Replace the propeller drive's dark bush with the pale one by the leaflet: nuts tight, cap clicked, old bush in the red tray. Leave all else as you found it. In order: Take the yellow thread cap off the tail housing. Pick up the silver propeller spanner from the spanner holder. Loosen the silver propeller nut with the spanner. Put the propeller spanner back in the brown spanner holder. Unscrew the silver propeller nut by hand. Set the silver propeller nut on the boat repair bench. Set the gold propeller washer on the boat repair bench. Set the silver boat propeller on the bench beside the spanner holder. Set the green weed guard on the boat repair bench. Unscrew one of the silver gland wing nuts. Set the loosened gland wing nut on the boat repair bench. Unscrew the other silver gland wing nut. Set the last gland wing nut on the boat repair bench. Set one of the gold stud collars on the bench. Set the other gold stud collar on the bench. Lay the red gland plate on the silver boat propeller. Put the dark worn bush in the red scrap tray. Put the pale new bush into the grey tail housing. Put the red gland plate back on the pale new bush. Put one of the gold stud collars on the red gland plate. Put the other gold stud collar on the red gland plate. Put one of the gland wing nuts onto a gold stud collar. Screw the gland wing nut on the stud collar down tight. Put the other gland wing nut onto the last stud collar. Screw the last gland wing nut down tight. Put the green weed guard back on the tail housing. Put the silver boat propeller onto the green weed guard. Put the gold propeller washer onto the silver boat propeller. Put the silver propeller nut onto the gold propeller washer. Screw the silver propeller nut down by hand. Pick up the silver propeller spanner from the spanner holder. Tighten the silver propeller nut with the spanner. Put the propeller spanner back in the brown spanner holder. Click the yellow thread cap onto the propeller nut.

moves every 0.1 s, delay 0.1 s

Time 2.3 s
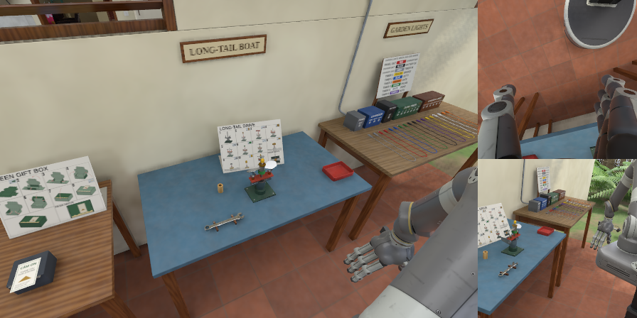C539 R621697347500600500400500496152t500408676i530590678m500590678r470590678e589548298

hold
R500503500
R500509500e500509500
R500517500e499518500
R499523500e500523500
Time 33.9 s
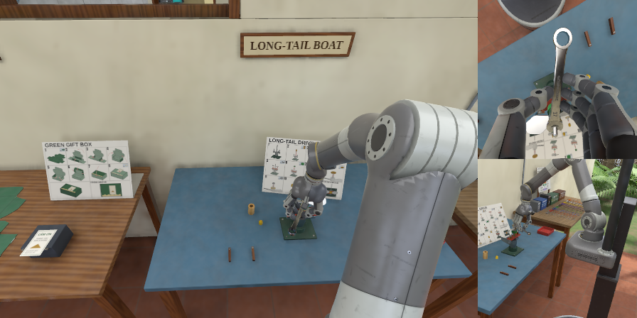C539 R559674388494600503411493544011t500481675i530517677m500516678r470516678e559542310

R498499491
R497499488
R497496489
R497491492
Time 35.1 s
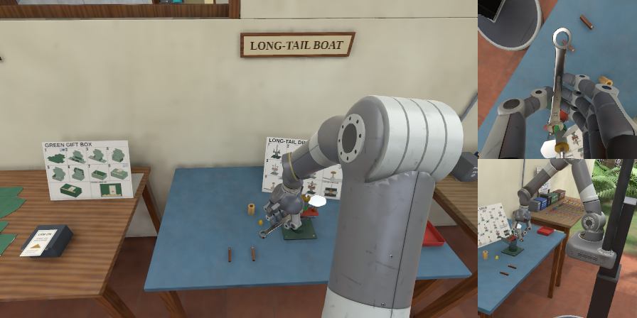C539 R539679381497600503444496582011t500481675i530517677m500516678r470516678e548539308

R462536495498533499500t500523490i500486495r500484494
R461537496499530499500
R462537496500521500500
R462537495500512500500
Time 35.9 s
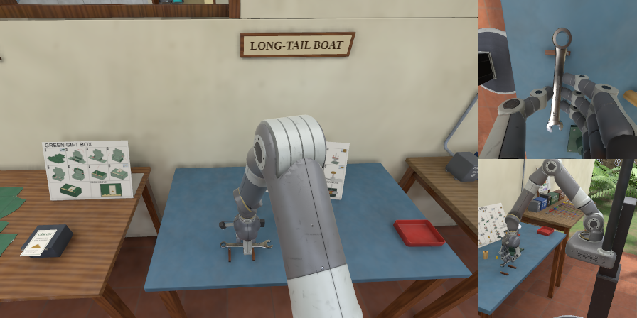C539 R507713376500600500495500600012t500481675i530517677m500516678r470515678e522556329

R491526499
R497520499
R500513500
R501507500
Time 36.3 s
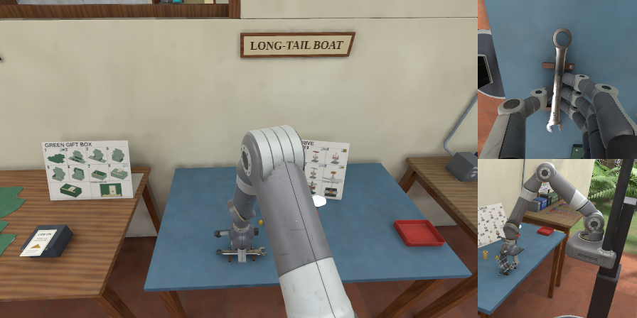C539 R503724376500600500495500600012t500481675i530517677m500516678r470515678e517565335

R501503500
R500501500
hold
hold
hold
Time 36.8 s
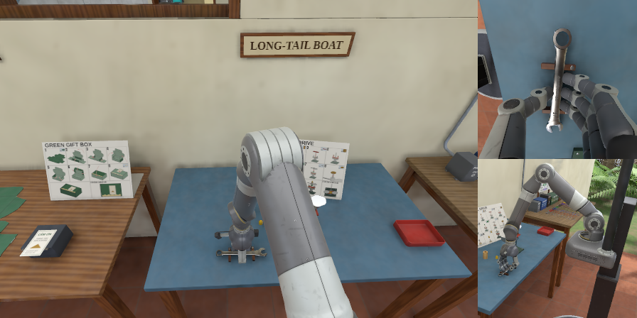C539 R503726376500600501494499600012t500481675i530517677m500516678r470515678e516567336

Rt500514495i500492498m500492497r500492497
R500499500t500501500i500499500m500499500r500499500
Rt500499500i500501500m500501500r500501500
R500498500t500498500i500503500m500503500r500503500
R500494500t500497499i500504499m500504499r500504499
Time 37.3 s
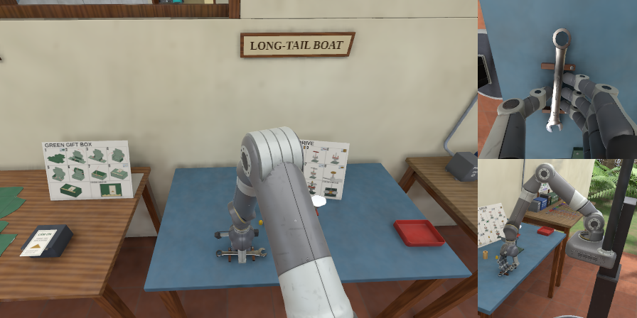C539 R503726376500600501494499600015t500479676i530518678m500517678r470517679e516567336

R500490500t500495500i500506500m500506500r500508500
R501487499500501500500t500495500i500504500r500506500
R501486500t500497500
R500489500500502500500i500501500
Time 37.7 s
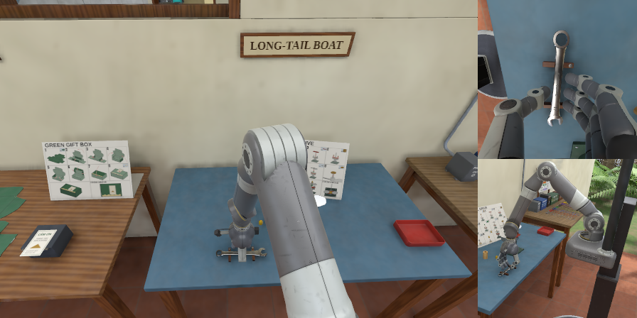C539 R504722376500600501495499600024t500475676i530523678m500522678r470523678e517564334

R500494499500503500500m500501500
R500497500
hold
hold
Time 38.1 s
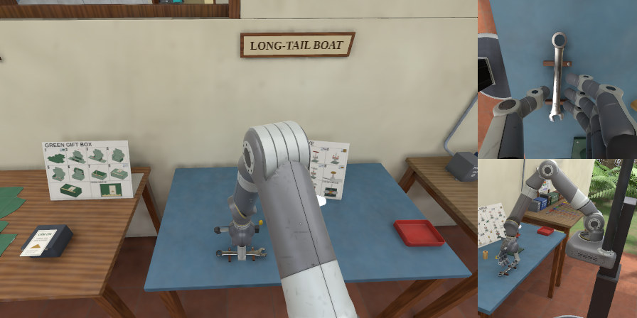C539 R504718376500600501498499600026t500474676i530524678m500524678r470524678e517561332

hold
Rt500496501i500506502m500504501r500505501
Rt500482506i500526505m500519505r500521504
Rt500457506i500561502m500543505r500557502
Rt500441500i500584485m500552501r500580488
Rt500448495i500567481m500549495r500572480
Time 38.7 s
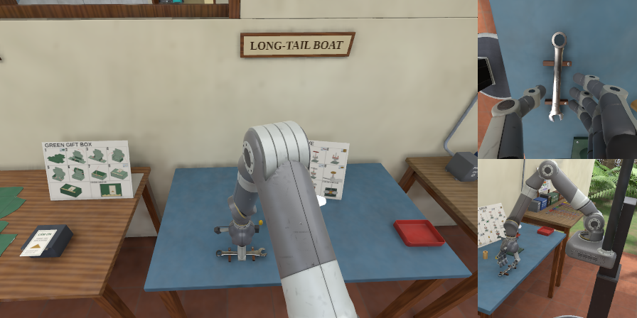C539 R504718376500600501498499600059t500459681i530548684m500541683r470545683e517561332

Rt500466493i500537483
Rt500484495i500516489r500521487
Ri500513490r500511492
Rr500508494
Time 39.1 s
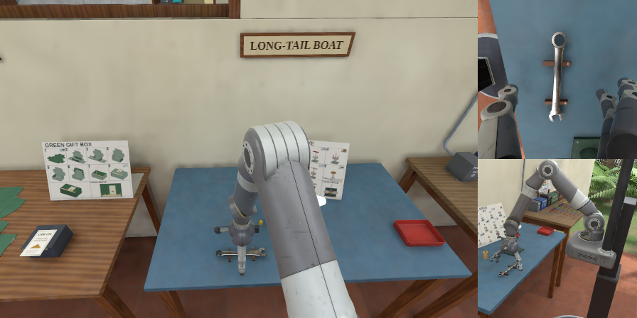C539 R504718376500600501498499600152t500411677i530613666m500588679r470614665e517561332

R500496500500503500500t500507500m500492500r500506495
R501490500500508500500t500511500i500502498m500488500
R503482501500515500500t500511500m500489500
R505475503500524500500t500509499m500490499
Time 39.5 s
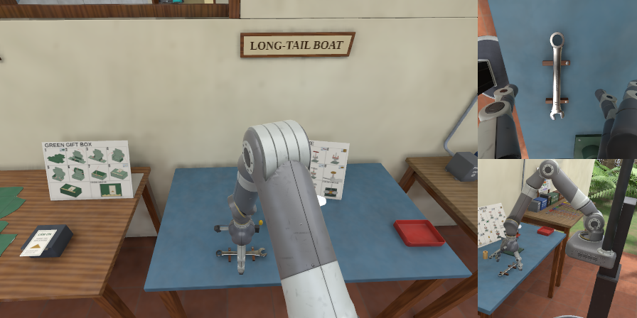C539 R504716376500600501504499600145t500414677i530625657m500582679r470624658e517560331

R508473504501530500500t500507499m500489499
R510474505501533500500t500507500m500489500
R512477505500534499500t500507500m500488500
R513480506500534499500t500507499m500487500
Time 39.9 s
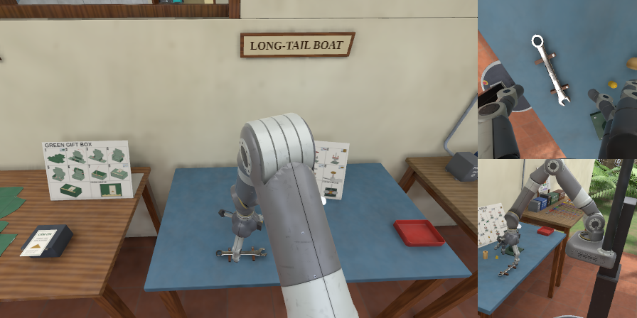C539 R507705378500600503545498589122t500424676i530622659m500569678r470624657e516553323

R514482507500534499500t500508499m500488500
R514484508500534499500t500508499m500488500
R515485508500534499500t500508500m500488499
R515486508500534499500t500509500m500488494
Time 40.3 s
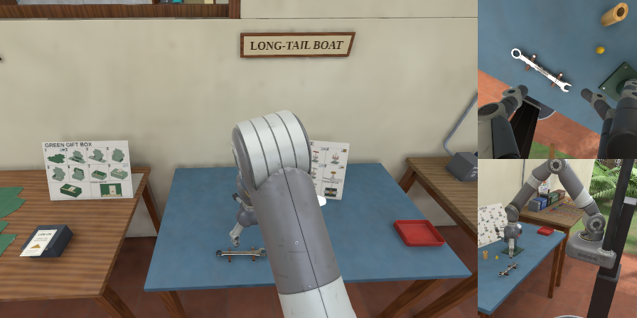C539 R513697381503600502585497553099t500432676i530622659m500555678r470625657e512550318

R515487508500534499500t500510500m500488489
R516488508500534499500t500510500m500486484
R517489508500533499500t500510500m500488487
R517489508500533499500t500510500m500489493
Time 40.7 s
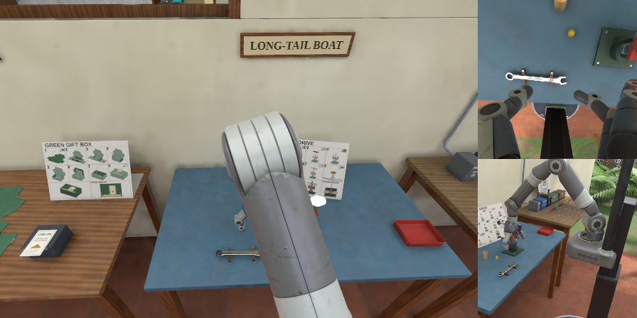C539 R519692384504600500600496509077t500441676i530622659m500541670r470625657e509550317

R518489509500534499500t500512493m500491498
R518489509500534499500t500512488m500494499
R519489509499534499500t500512485m500495500
R520487510499534499500t500512487m500495500
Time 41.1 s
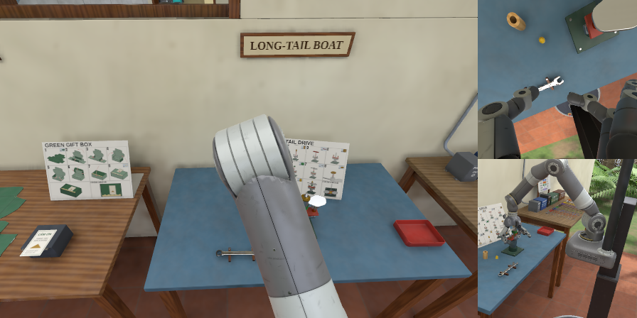C539 R528686388504600498587495452047t500456671i530622659m500526660r470625657e506552317

R522487511499534499500t500510492
R524486512500534499500t500507497
R529483514500529500500t500506500
R534480516500522500500t500505501
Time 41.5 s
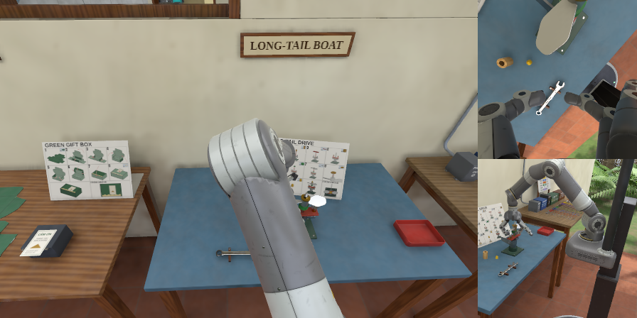C539 R536681392504600495556494417031t500468658i530622659m500522660r470625657e505556321

R539478518499514500500t500503500m500499499
R541477520t500504499i500501499m500495498r500498502
R541480520t500503500i500503497m500501500r500501500
R538486518t500503499i500502498m500497499r500499501
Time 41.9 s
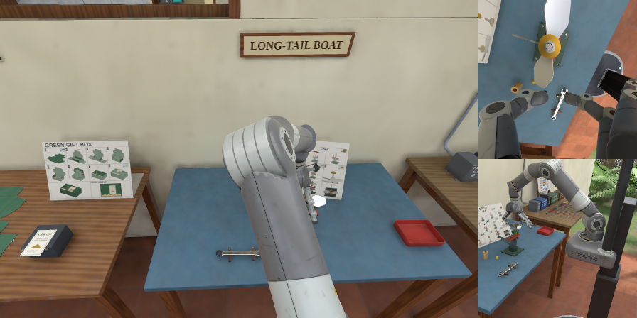C539 R554670401502600493529493405025t500473658i530622660m500520660r470624657e511558327

R532495515t500503500i500504496m500503501r500500499
R524505512t500502500i500505496
R515513508m500502501r500504496
R507517504r500505496
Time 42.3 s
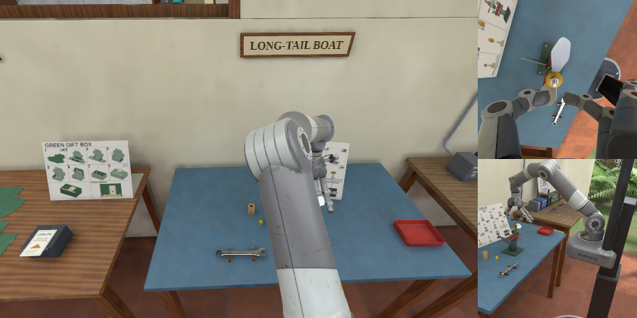C539 R568668408502600493530492405022t500476658i530622660m500521660r470620661e520563334

R502517501i500501499
R500513500
R500507499
hold
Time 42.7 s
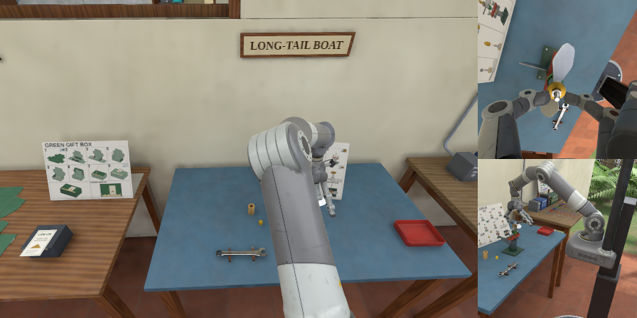C539 R569675409502600493530493405022t500476658i530625656m500521660r470624657e521566337

R500500500
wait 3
Rt500505500m500495500
hold
Rm500495500
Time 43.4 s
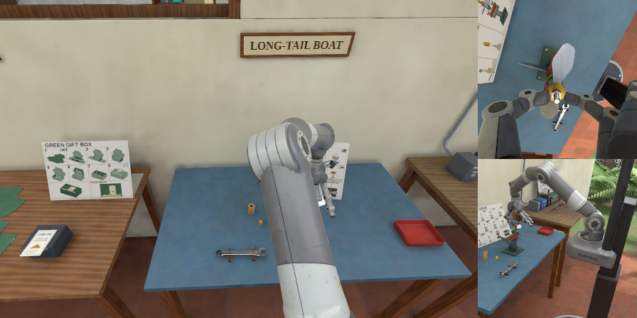C539 R570675409502600493530493405021t500477658i530625657m500521660r470625657e521566337

Rt500504500m500495500
Rt500503500m500495500
Rt500498500m500495500
Rm500495500
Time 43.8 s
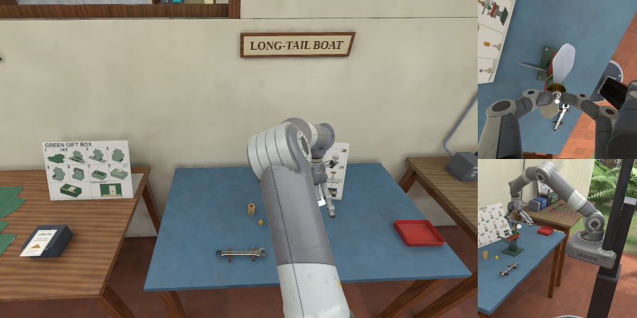C539 R569675409502600493530493405010t500481658i530625657m500514660r470625657e521566337

Rt500501498i500499501m500497498r500499501
Rt500504498i500495504m500495497r500496503
Rt500506497i500493506m500493495r500493506
Rt500505498i500493506r500493506
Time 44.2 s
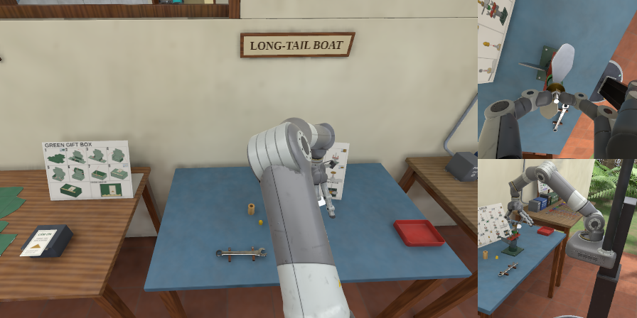C539 R570675409502600493530493405010t500480658i530624658m500513660r470624658e521566337

Rt500506498i500492506r500492506
R500501500500488500500i500492506r500492506
R500501501500466500500i500492506r500492506
R500501500500451500500t500505498i500492505r500492505
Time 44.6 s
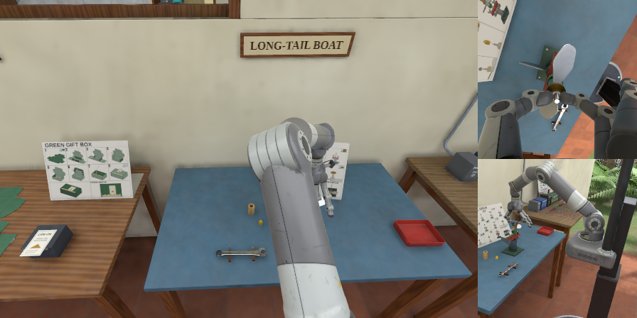C539 R570675409502600493537493407009t500481658i530614665m500514660r470614665e521566337

R500500500500447500500i500492505r500492505
R500500500500446500500i500492505r500492505
R500501500500446500500i500492505r500492504
R500501500500447500500
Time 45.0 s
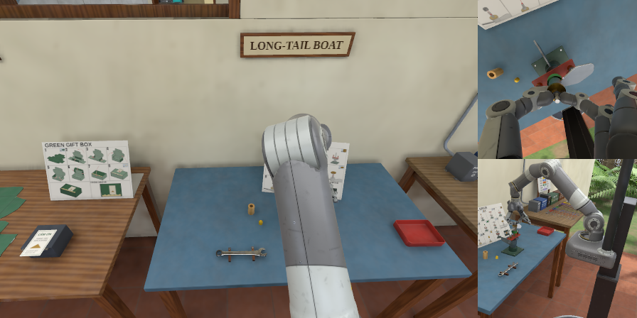C539 R570675409506600496587493451009t500481658i530606671m500514660r470606671e527559333

R500500500500447500500
R500500501500447500500i500499500r500495502
R500500501500447500500
R500500501500447501500
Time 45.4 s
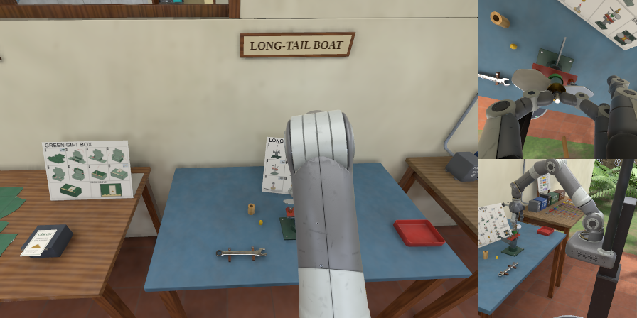C539 R570675410507600503591493540009t500481658i530599675m500514660r470599674e535554329

R500500501500448501500i500498501m500491495r500498501
R500500501500449500500
R499501500500450500500i500496501
R499501500500450500500
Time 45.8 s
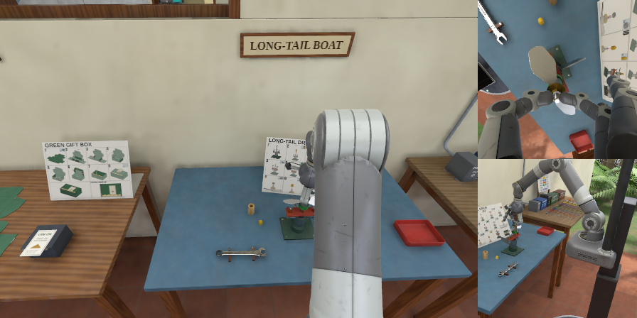C539 R569675410502600506534493594009t500481658i530598675m500514660r470595676e545551326

R499500500500449500500
R499500500500449500500
R499501500500449501500
R499501500500450501500
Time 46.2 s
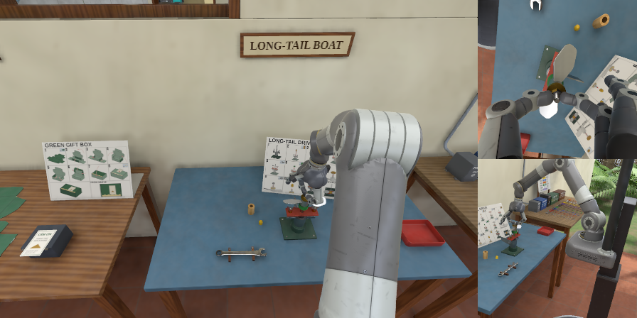C539 R569675410498600506457493590009t500481658i530595676m500514660r470595676e555551324

R499501500500450500500
R499501500500449500500
R499501500500449500500
R500501500500449500500
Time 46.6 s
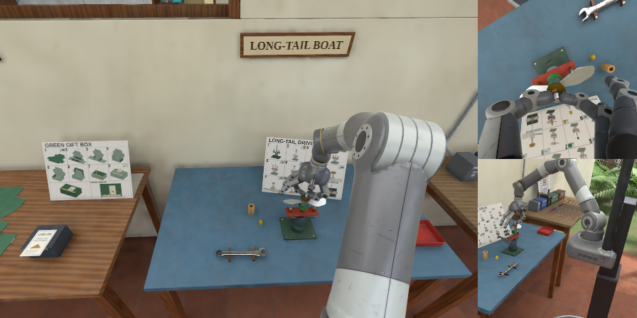C539 R569675410494600502406493534009t500481658i530595676m500514660r470595676e564554324

R500501500500450500500
R500501500500451500500
R500501500500467500500
R500501500500487500500
